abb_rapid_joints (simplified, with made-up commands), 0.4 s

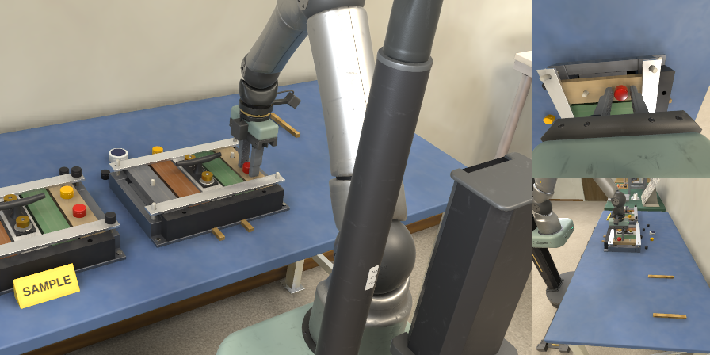R joints 8 31 -7 106 5 43 72, 529 -113 848, 0 1 -100, -100 -1 0, 32. Torso joints 452. Base. Camera -492 622 1592, 68 -52 -52, -55 -83 11
MoveAbsJ [7.9,31.2,-6.7,105.9,5.5,43.3,72.0], v10, fine, tool0;
g_MoveTo 31.6;
Set_torso [451.6];
Set_base [0.0,0.0,0.0];

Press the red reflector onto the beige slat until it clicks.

MoveAbsJ [7.7,29.6,-6.9,105.4,5.3,45.3,72.2], v50, fine, tool0;
Set_base [0.0,-0.2,0.0];
